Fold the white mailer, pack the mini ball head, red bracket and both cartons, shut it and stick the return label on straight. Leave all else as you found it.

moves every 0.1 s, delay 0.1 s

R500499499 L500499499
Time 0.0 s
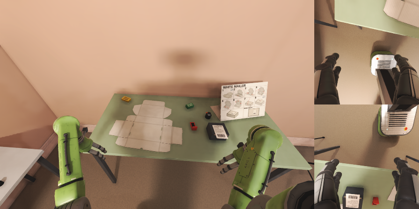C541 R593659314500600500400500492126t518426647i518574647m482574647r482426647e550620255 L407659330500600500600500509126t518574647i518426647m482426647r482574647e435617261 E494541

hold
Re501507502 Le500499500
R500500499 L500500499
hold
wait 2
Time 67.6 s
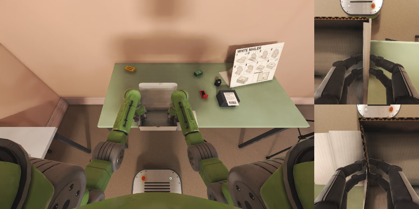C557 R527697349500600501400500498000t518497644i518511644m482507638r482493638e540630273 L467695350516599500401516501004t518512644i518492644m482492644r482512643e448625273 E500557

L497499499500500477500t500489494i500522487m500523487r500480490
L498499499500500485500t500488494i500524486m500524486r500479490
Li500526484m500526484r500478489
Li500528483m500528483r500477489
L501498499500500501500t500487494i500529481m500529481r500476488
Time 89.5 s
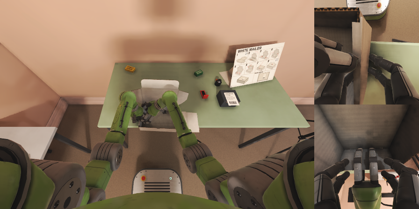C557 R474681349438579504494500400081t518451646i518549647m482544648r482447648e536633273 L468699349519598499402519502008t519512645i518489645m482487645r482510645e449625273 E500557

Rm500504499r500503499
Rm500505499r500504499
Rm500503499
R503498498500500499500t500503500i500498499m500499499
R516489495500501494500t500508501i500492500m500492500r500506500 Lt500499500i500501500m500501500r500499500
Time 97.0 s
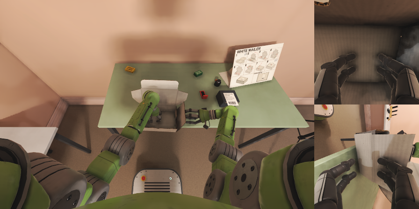C557 R541686345413549510451413505052t519465646i518534646m482534647r482466646e560628276 L488700351500600501400500506052t519534647i518466646m482465646r482534646e459624280 E500557

R470502503 Li500495502
R474502502499499494500i500501500
R476503501499500486500e482507485
R478503501499500477500i500503501m500504501 Li500494502
R482502500498500471500m500503501 Lm500500501
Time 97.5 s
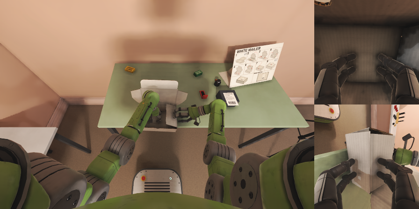C557 R528687346424564505436424504053t519465646i518535646m482535646r482466646e552629272 L488700351500600501400500506052t519534647i518467646m482465646r482535646e459624280 E500557

R487501500498500467500 Li500493502
R489502500498500465500i500499500 Lm500501500
R492502501499501473500
R496503501499501486500m500499500
hold
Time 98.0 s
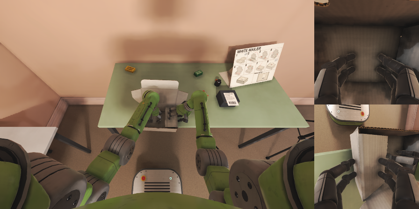C557 R525688346462592503408462506054t519465646i518536646m482536647r482466646e546628268 L488700351501600501400501506052t519534646i518466647m482465647r482534646e459624281 E500557

Rm500498500 Lm500501500
Ri500498501 Lr500505502
Rt500503500i500500501m500499500r500503500
R501505500t500505500m500499500r500505500 Li500493502m500501500
R502508501500500499500m500501500
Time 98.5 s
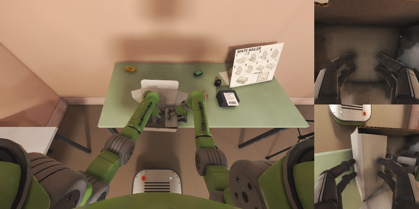C557 R525688347462593503408462506052t519468646i518536647m482536647r482468647e545628268 L488700351501600501400500506053t519534647i518466647m482465647r482534647e459624280 E500557

R502510501t500504500r500505500
R502510501500500499500t500504500r500505500
R502509501500500498500t500504500r500505500 Lr500506501
R501509501499500497500t500504500r500499500
R501508501499500496500t500504500
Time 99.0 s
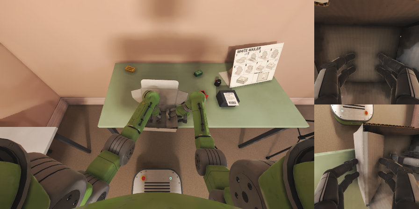C557 R526692347465594502406465506046t519474646i518537647m482537647r482473647e545629269 L488700351500600501400500506052t519534647i518466647m482466647r482534647e459624280 E500557

R501506500500500495500t500505499i500490498m500490499r500509498 Li500493501
R501506500500501494500i500489498
R501506500500501493500t500504499i500489498m500489499r500511498
R501506500499500493500t500505499i500492499r500508499 Lr500507501
R500506500499500494500t500505499i500494499m500494499r500507499 Li500493502
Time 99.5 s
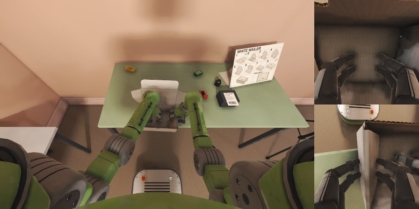C557 R527694347475597502403475506033t519479645i518528646m482529646r482480645e544629269 L488700351500600501400500506053t519534647i518466646m482466647r482534646e459624280 E500557

R500506500499500495500t500505499i500494499m500494499r500507499
R501506500500500496500t500504499i500494499m500494499r500508498
R502505500500500500500t500508498i500490498m500490498r500512497 Li500492502
R502504500500500505500t500508498i500489498m500489498r500512497 Lr500507502
R503504500500500508500t500508498i500489497m500489497r500513496
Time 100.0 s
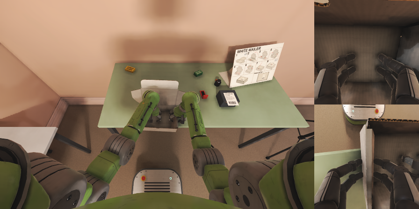C557 R529696347477597502403476506017t519487644i518520645m482520645r482487644e544630269 L488700351500600501400500506053t519535647i518466646m482466646r482534646e459624280 E500557

R503503500500500509500t500507498i500490497m500490497r500512496
R502503499500500510500t500506498i500490497m500490496r500512496
R502502500500500509500t500506498i500488496m500488496
R502502500t500506498i500486496m500486495r500512496
Rt500506498i500485495m500485495r500512496 Li500491502
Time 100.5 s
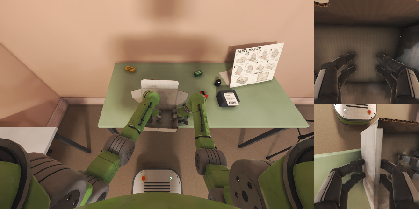C557 R530696347465594503407465506013t519490643i518519645m482519645r482491643e546630269 L488700351500600501400500506053t519535647i518466646m482466647r482534647e459624280 E500557

Rt500506498i500484494m500484494r500512495
Rt500507497i500484493m500483493r500513494
Ri500484493r500515493
Rt500508496i500484494m500484493r500516493
Rt500512495i500483494m500483493r500520491 Li500491502m500499500r500509501
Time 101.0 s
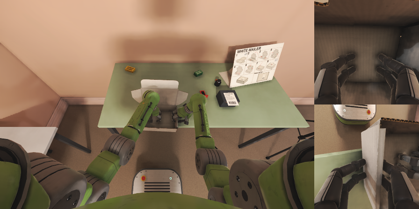C557 R530696347465594503407465506006t519492642i518514643m482514643r482492642e546630269 L488700351500600501400500506053t519535647i518466646m482466647r482534647e459624280 E500557

R498501500500500498500t500513495i500482493m500481492r500521491 L498495497t500506500i500484501m500493500r500515501
R498501500499500494500t500513494i500481491m500480491r500522489 L499470496t500512500i500476500m500485500r500523500
R497502500499500491500t500513494i500478490m500478489r500522489 L502448498500501500500t500513500m500485500r500517499
R498503498499500489500t500513493i500477489m500476488r500522488 L503442497500503499500t500509500i500496499m500491500r500504499
R498504498500500489500t500514493i500476489m500475488r500523487 L504454496501511496500i500504500r500497500
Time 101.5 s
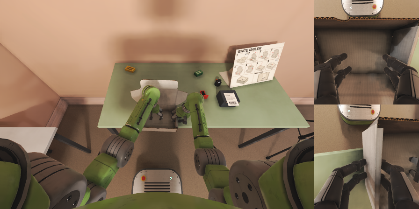C557 R530696346476597502403476507004t518494643i518514643m482514643r482495643e545630268 L489683349501600501400501508087t519547647i518444647m482451647r482554647e459619277 E500557

R498505498499500489500t500515492i500476488m500474487r500524486 L506471494502522493500i500507500r500495500
R498505498499500491500t500516491i500475488r500525485 L508484493503531491500
Rt500517490i500475487m500473486r500526484 L510490492504535490500
Rt500518490i500474487m500473486r500528483 L511493493504536489500
Rt500519489i500473486m500472485r500529481 L511494493505536488500
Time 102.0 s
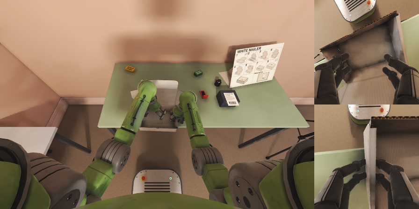C557 R530696347488599501401488507003t518493643i518513643m482513643r482494643e543629269 L495673345520598502424514564082t519549647i518451647m482451647r482550647e456619273 E500557

L515497495507535487500
Rt500520488i500471485m500470484r500531480 L520502497509534487500
Rt500521487i500471484m500469483r500531479 L526506500511533485500
Ri500470483m500468481r500532477 L529509502513532483500
Rt500522486i500469483r500533477 L531509504514530483500
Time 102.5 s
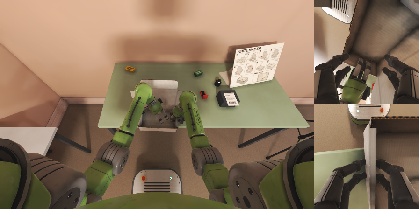C557 R530696347488599501401488506003t518494643i518513643m482513643r482494643e543629269 L507674345543590500473513595082t519549647i518451647m482451647r482550647e455624272 E500557

Rt500523485i500468481m500467480r500534475 L531510504514528483500
Ri500467480m500466479r500535474 L527510503511521486500
Rt500524484i500466479m500465478 L522510502506512491500
Rr500536473 L519508501503504495500
L517508501501501497500
